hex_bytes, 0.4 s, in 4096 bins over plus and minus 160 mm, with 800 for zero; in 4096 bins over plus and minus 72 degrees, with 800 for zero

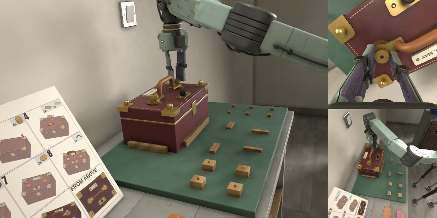R 21 239 985, 0 100 0, -85 0 -52, 25. Camera 1223, -3 34 94, 100 8 0

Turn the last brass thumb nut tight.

8008008008007FDCF7DA9
